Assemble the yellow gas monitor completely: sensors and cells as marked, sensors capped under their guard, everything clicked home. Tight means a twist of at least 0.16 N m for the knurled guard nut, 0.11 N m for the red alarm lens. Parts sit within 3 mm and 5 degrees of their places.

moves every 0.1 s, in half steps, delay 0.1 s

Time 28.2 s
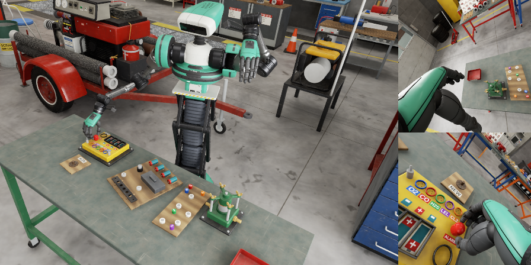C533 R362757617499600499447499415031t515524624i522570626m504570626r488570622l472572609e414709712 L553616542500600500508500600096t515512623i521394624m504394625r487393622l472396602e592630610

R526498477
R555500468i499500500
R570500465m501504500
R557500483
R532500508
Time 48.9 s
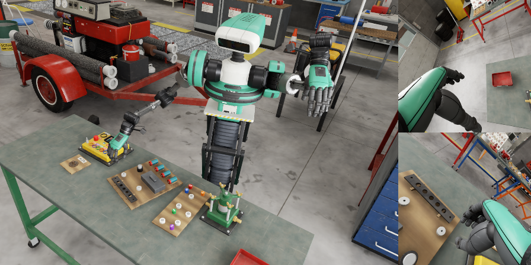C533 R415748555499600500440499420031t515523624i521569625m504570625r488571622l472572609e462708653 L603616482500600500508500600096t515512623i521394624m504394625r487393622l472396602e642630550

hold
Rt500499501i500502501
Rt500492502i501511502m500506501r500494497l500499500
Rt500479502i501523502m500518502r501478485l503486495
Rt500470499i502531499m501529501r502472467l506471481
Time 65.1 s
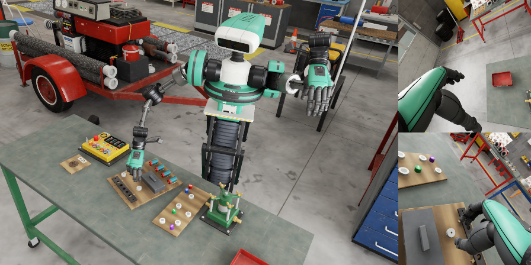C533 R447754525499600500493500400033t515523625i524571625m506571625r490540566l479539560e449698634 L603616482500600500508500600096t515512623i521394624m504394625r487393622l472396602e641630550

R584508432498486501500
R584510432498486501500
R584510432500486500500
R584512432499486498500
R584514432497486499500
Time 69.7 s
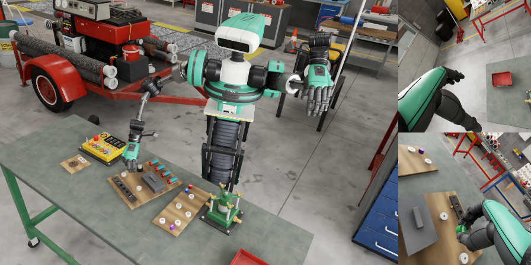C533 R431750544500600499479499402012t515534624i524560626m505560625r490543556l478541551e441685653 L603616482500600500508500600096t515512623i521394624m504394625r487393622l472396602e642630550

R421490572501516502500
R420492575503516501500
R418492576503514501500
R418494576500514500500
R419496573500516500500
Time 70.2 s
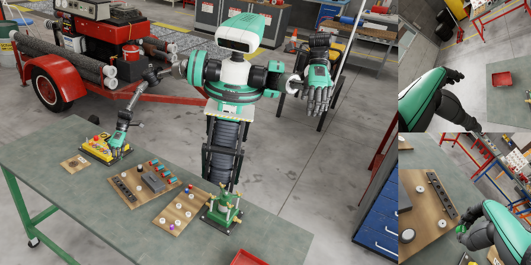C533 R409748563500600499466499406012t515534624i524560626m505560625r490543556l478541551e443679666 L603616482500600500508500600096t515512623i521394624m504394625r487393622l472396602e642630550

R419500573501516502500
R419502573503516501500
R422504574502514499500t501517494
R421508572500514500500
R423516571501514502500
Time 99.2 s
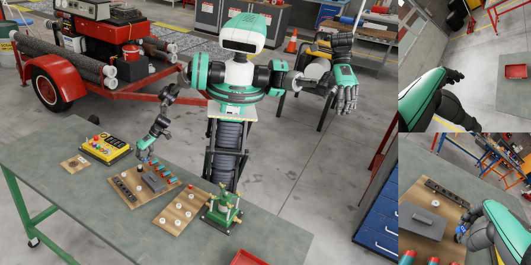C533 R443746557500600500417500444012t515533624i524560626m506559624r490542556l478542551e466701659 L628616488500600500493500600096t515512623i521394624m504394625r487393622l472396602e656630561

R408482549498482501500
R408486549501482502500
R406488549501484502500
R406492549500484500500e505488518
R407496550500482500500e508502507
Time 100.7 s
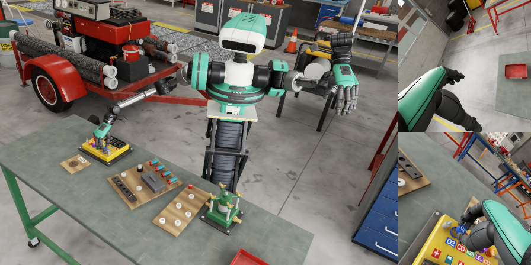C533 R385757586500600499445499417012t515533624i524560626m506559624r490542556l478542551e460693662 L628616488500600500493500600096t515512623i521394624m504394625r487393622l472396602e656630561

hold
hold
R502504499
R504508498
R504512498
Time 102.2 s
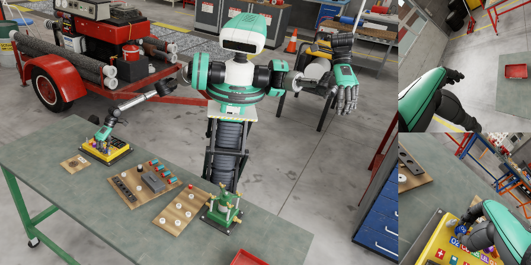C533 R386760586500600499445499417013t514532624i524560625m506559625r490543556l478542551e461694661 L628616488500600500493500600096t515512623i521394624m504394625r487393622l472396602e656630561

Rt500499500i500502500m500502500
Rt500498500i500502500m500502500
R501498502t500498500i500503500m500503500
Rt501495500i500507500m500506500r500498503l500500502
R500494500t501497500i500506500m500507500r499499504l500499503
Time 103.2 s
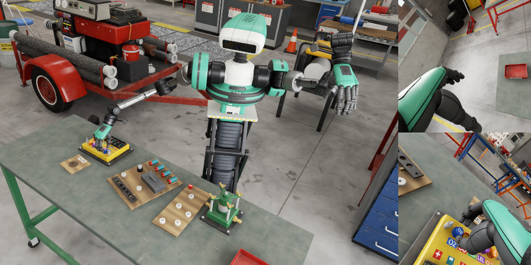C533 R385756585500600499445499417027t515526624i524568626m507568625r490540564l478540557e459693661 L628616488500600500493500600096t515512623i521394624m504394625r487393622l472396602e656630561

R485502476l500500502
R489508483r500500501
R494512494l500500501
R500516500
R501524502
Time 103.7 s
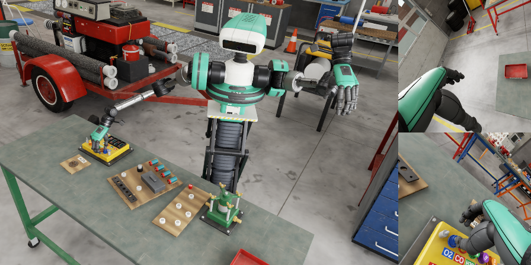C533 R383757581500600499445499417029t515524624i524568626m507568626r490540566l478539559e457693657 L628616488500600500493500600096t515512623i521394624m504394625r487393622l472396602e656630561

R500530504t500502501l501500500
R499534503
hold
R498534505t501503501
Rt502504500
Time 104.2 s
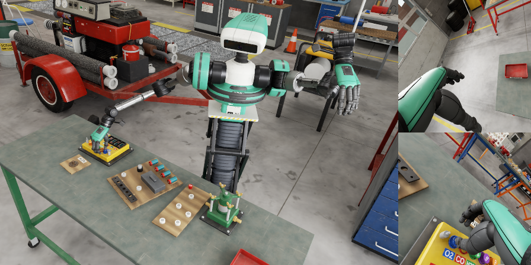C533 R383757581500600500445500417030t514524625i524568626m507568626r490540566l479539559e456693656 L629616488499600500493500600096t515512623i521394624m504394625r487393622l472396602e656630561

hold
R501532506t502505500
R500520504
R498506505t502502500i500502500m500503500
R498494501t502500500i500503500
R504478498t502498500
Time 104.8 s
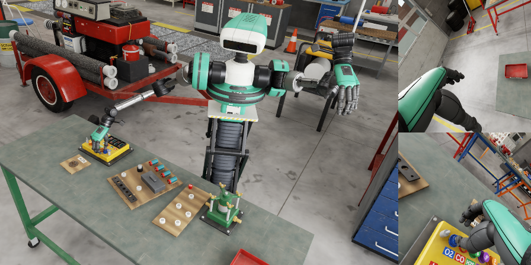C533 R383757582501600500445501417027t515526625i524568626m507568626r490540566l479539559e457693657 L628616488499600500493500600096t515512623i521394624m504394625r487393622l472396602e656630561

R522460490t500497500
R546454484t499497500
R574462473e520494532
R592474464
R599486460
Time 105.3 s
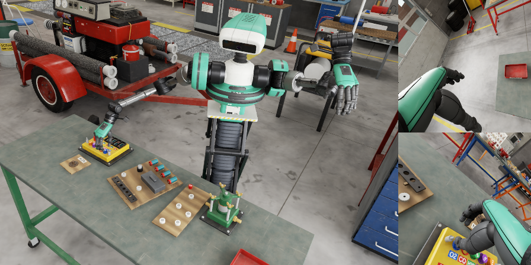C533 R392748578500600499445499417033t515523625i524571626m507571626r490540566l479539559e460692663 L628616488500600500493500600096t515512623i521394624m504394625r487393622l472396602e656629561

R601494459
R602500458
R602502458
R602506458
R603508460
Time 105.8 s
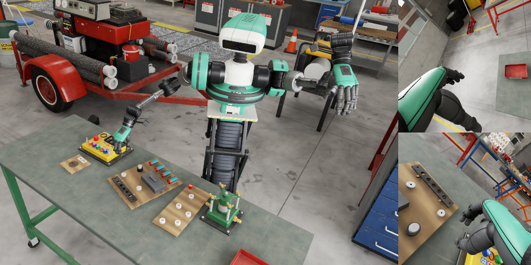C533 R422747567500600499445499417033t515523625i524571626m507571626r490540566l479539559e469698666 L628616488500600500493500600096t515512623i521394624m504394625r487393622l472396602e656629561

R602510458
R601510459
R601512459
R603514460e523530476
R603514460
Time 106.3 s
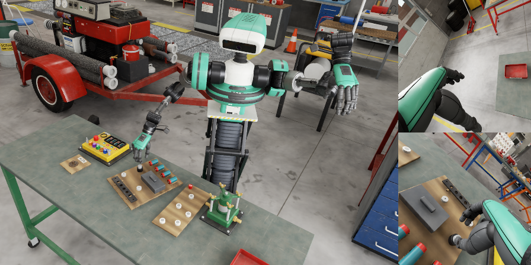C533 R449750556500600499445499417033t515523625i524571626m507571626r490540566l479539559e476706661 L628616488500600500493500600096t515512623i521394624m504394625r487393622l472396602e656630561

R601516459
R601518459
R602518461
R602520461
R602522461
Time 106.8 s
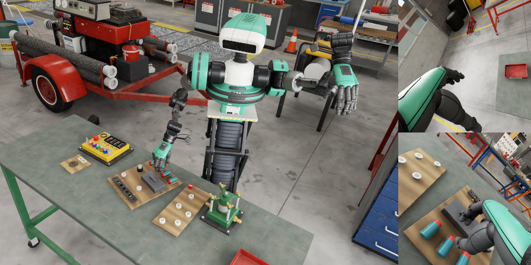C533 R477754546500600499445499417033t515523625i524571626m507571626r490540566l479539559e487716651 L628616488500600500493500600096t515512623i521394624m504394625r487393622l472396602e656630561

R602522461
R599524460e527520454
R587524464e507512453
R572524473e509510461
R550522482e503506471
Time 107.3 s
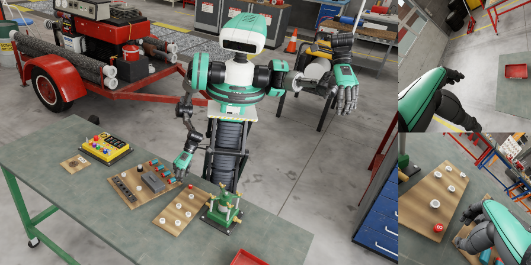C533 R502761536499600500444499417033t515523625i524571626m507571626r490540566l479539559e494721639 L628616488500600500493500600096t515512623i521394624m504394625r487393622l472396602e656629561

R530518488e489502479
R513510495e486500487
hold
R500500500
hold
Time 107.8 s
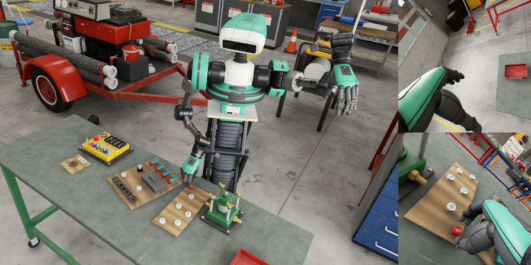C533 R508764534500600499445499417033t515523625i524571626m507571626r490540566l479539559e492721636 L628616488500600500493500600096t515512623i521394624m504394625r487393622l472396602e656630561

R500500500
R500506500
R500512500
R500516500
R500518500t500504500i500496500m500496500
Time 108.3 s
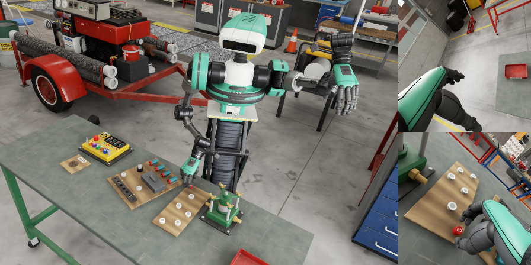C533 R508766534500600499445500417033t515523625i524571626m507571626r490540566l479539559e493721636 L628616488500600500493500600096t515512623i521394624m504394625r487393622l472396602e656630561

R500516500t500510500i500491500m500491500
R500512500t500505500i500495500m500496500
R500506500t500508498i499496499m500496498r500500499
R500502500t500502500i500497500m500497500r500500501
Rt500504500i500495500m500495500r500500501
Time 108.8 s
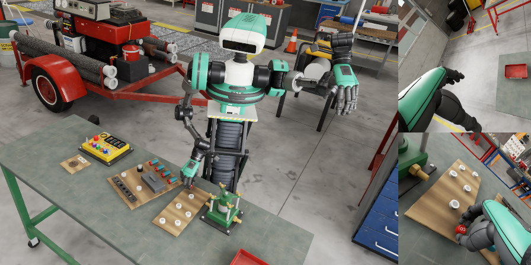C533 R508769534500600499445500417018t515532624i523564625m507564625r490540566l479539559e493721636 L628616488500600500493500600096t515512623i521394624m504394625r487393622l472396602e656630561

Rt500497500
R500500500t500503499i500499499m500499499r500500499
Rt501511497i499497499m499497498r500500497l500500498
Rt502519494i499494498m499495497
Rt502518494i498492497m499493497r500500497l501500497
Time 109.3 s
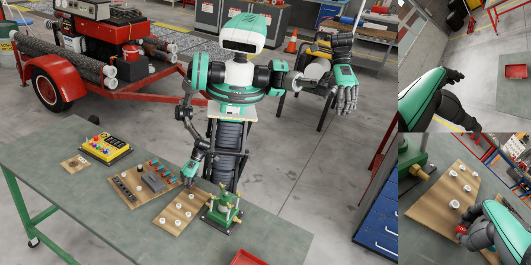C533 R508769534500600499445500417013t516534624i524562626m506561625r490540564l479539558e493721636 L628616488500600500493500600096t515512623i521394624m504394625r487393622l472396602e656630561

R498492501i498490497m500492497r500500497
R496480502t501515495r500500497l501501498
R486466508r500500497l500500498
R469454514r500500497l500500498
R445450525
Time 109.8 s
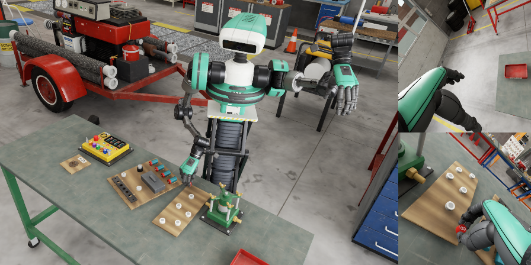C533 R505763536500600499445499417012t516534624i523562626m506561625r490540560l479540555e491721638 L628616488500600500493500600096t515512623i521394624m504394625r487393622l472396602e656630561

R423454535r500501497l500501498
R411460541e443468547
R405466542
R403470543r500501498l500501498
R403476543
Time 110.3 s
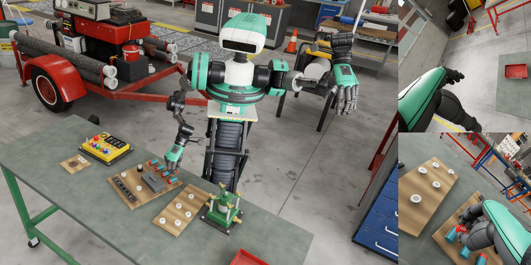C533 R481752546500600499445500417012t516534624i523562626m506561625r490541557l478541552e477712651 L628616488500600500493500600096t515512623i521394624m504394625r487393622l472396602e656629561

R403478543
R401480544t500516495r499502499
R402482546
R400486547e477452546
R399488545e479454541
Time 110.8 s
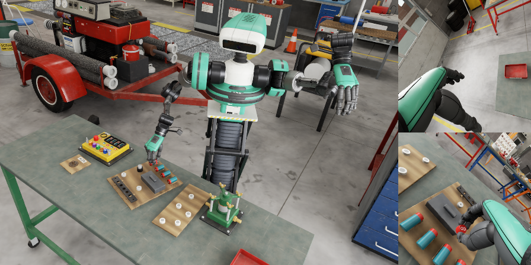C533 R455747557500600499445500417012t515534624i523561625m506561625r490543556l478542551e470700664 L628616488500600500493500600096t515512623i521394624m504394625r487393622l472396602e656629561

R399490545e485458535
R399492545e488462529
R401492544e500478521
R402494546e511498512
R402498546e515512503
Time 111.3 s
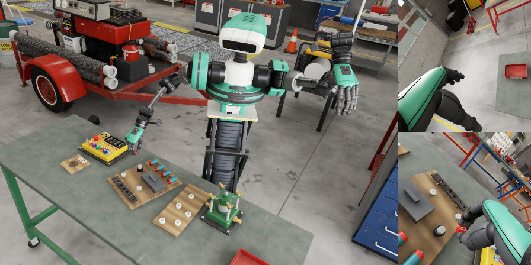C533 R429745569501600499445500417012t515534624i523561625m506561625r490543556l478542551e468692671 L628616488500600500493500600096t515512623i521394624m504394625r487393622l472396602e656629561

R402500546e502504499
R402502546
R399504545e485496490
R400508547e490510481
R404514545
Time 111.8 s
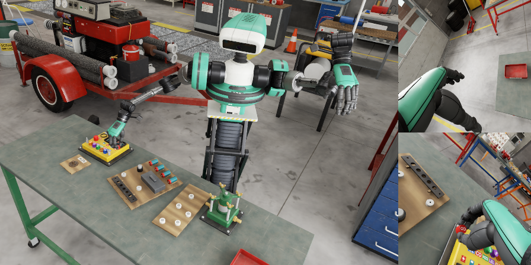C533 R402746581501600499445500417012t515534624i523561625m506561625r490543556l478542551e466693668 L628616488500600500493500600096t515512623i521394624m504394625r487393622l472396602e656629561

R406520544
R413524540
R428532534
R449536523
R473532512
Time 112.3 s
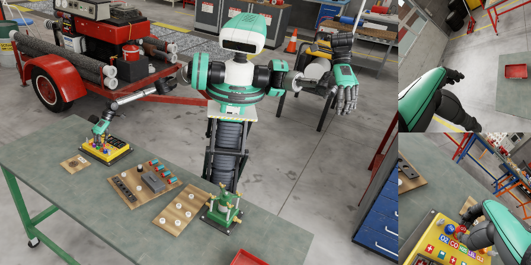C533 R381753590501600499445499417012t515534624i523561625m506561625r490543556l478542551e459693661 L628616488500600500493500600096t515512623i521394624m504394625r487393622l472396602e656630561

R489524506
R497510504
Rt502516494
hold
hold
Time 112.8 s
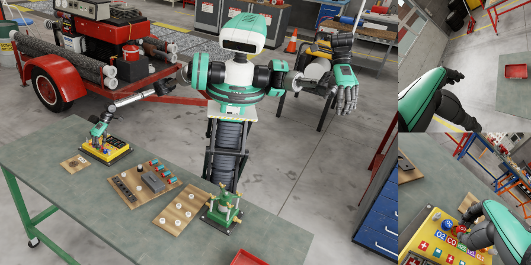C533 R379757591500600499445499417012t515534624i523561626m506561625r490543556l478542551e459693660 L628616488500600500493500600096t515512623i521394624m504394625r487393622l472396602e656630561

R502506499
R504512498
R504512498
R502512499
R500514500
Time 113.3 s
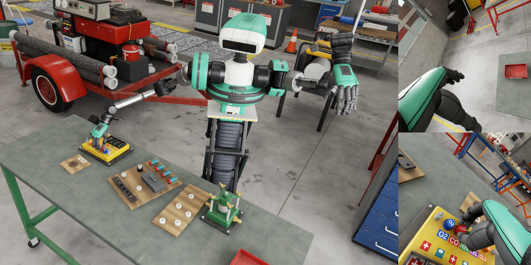C533 R380759591500600499445499417012t515534624i523561626m506561625r490543556l478542551e459694659 L628616488500600500493500600096t515512623i521394624m504394625r487393622l472396602e656630561

R501514502
R501510502
hold
hold
hold
R501504502t501509498i499495499m500497499
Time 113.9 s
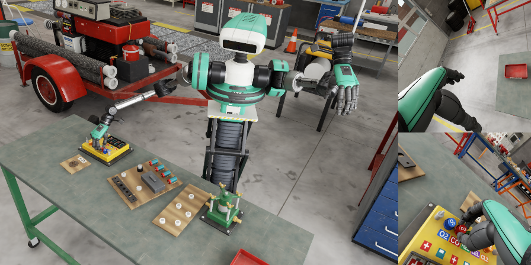C533 R380760590499600499445499417012t515534624i523561625m506560625r490543556l478542551e459695659 L628616488500600500493500600096t515512623i521394624m504394625r487393622l472396602e656630561

R501500502t500501500i500501500m500500501
Rt500499500m500501500
R501500502t500499500i500502500m500502500
Rt500498500i500502500
Rt500498500i500503500m500503500
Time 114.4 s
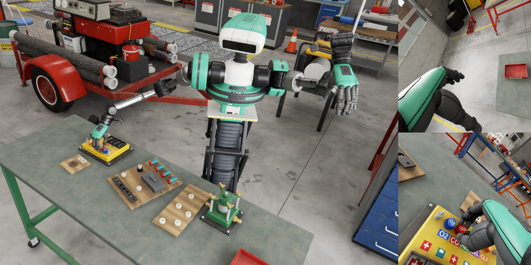C533 R380760591500600499445499417017t515532624i523563626m506563625r490543556l478542551e459694659 L628616488500600500493500600096t515512623i521394624m504394625r487393622l472396602e656630561

R500498500t500495500i500505500m500506500r500498504l500499503
R500496500i500504500r500499504
R500488500m500503500r500498507l501498506
R499482498t501498500r500500504
R496482493r500500504l500500503
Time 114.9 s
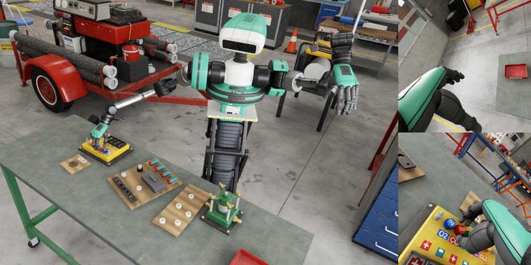C533 R380758591500600499445499417026t515527624i523568626m506568625r490541562l479539556e459694660 L628616488500600500493500600096t515512623i521394624m504394625r487393622l472396602e656630561

R491486487r500500502l500500502
R484494479r500500502
R484502475
R488508482r500500501l501500501
R496512493r500499501
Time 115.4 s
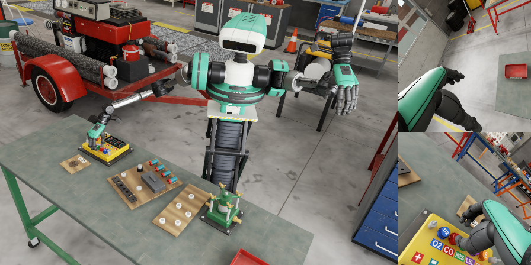C533 R376757586500600499445499417028t516525624i523568626m506568625r490541565l478539558e456693655 L628616488500600500493500600096t515512623i521394624m504394625r487393622l472396602e656630561

R501518502
R502524504t499501500r500499501l500500501
R499530503
R499534503
R497534504t500501501
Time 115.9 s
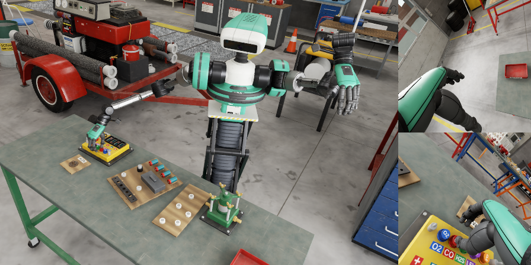C533 R377757585500600499445499417029t514525624i523568626m506568625r490540566l478539560e455693654 L629616488499600500493500600096t515512623i521394624m504394625r487393622l472396602e656630561

R498534505t501502501
hold
Rt501503501
R500532504t501503501
R500522504t501504501
R498508505t501500500i500503500m500503500
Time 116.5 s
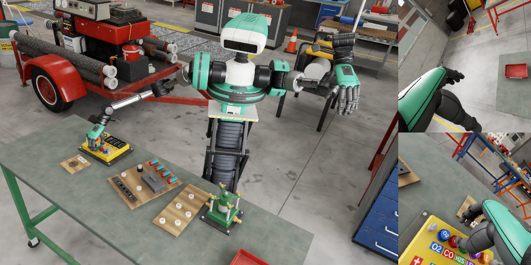C533 R377757585500600500445500417028t514525625i523568626m506568625r490540566l478539560e455693654 L629616488499600500493500600096t515512623i521394624m504394625r487393622l472396602e656630561

R497494504t501496500i500505500m500505500
R504480498t501494500m500505500
R523466483t500495500
R546464468
R569470451e512498523
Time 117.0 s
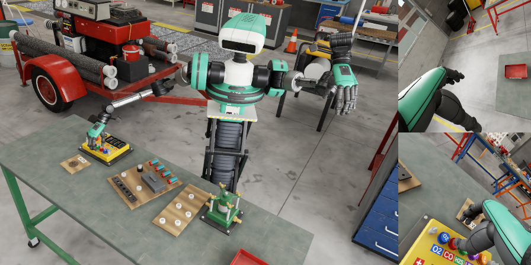C533 R381751582500600499445499417038t515521625i523573626m506573625r490540566l478539560e457693658 L627616488500600500493500600096t515512623i521394624m504394625r487393622l472396602e656629561

R581478440
R587488435
R587494435
R587496435
R587498435
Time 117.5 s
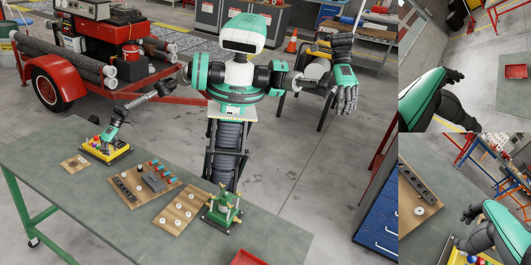C533 R402748568500600500445499417038t515520625i523573626m506573625r490540566l478539560e460694660 L628616488500600500493500600096t515512623i521394624m504394625r487393622l472396602e656630561

R589500434
R589500434
R589502434
R589504434
R587506435
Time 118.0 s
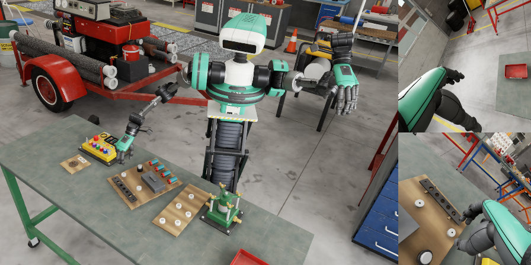C533 R426748550500600500445499417038t515520625i523573626m506573625r490540566l478539560e462701654 L628616488500600500493500600096t515512623i521394624m504394625r487393622l472396602e656630561

R587508435
R590508435
R590508435
R589510434
R587512435
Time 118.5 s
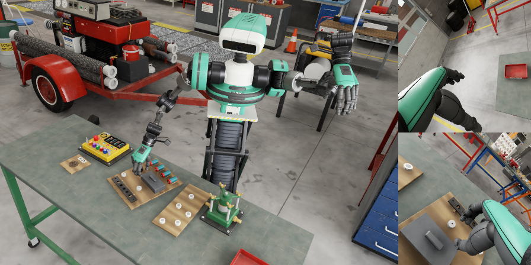C533 R452751532500600500444500417038t515520625i523573626m506573625r490540566l478539560e467711638 L628616488500600500493500600096t515512623i521394624m504394625r487393622l472396602e656630561

R587514435
R588516436
R588518436
R588518436e542516434
R588522436e544512435
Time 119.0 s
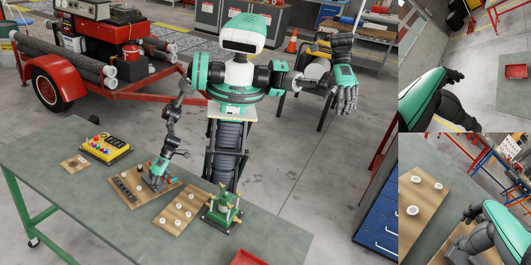C533 R475755515500600500444500417038t515520625i523573626m506573625r490540566l478539560e478717620 L628616488500600500493500600096t515512623i521394624m504394625r487393622l472396602e656630561

R585526438
R574530448
R560532459
R538530473
R519526485
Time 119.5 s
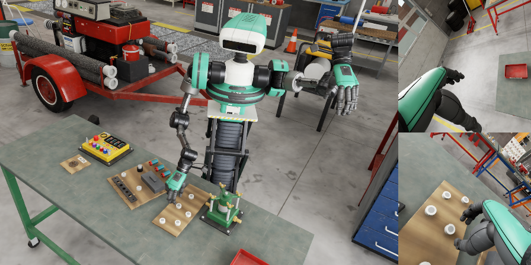C533 R493763502500600500444500417038t515520625i523573626m506573625r490540566l478539560e489719607 L628616487500600500493500600096t515512623i521394624m504394625r487393622l472396602e656630561

R506514494
hold
R501500502
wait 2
R500500500
R500504500
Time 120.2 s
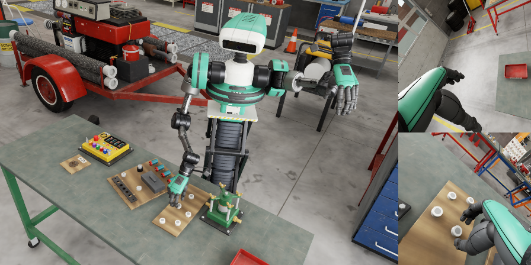C533 R494765501500600499444499417038t515520625i523573626m506573625r490540566l478539560e490719606 L628616488500600500493500600096t515512623i521394624m504394625r487393622l472396602e656630561

R500510500
R502516499
R502520499
R500518500t500508499i500494499m500495500
R500514500i500488499m500489500
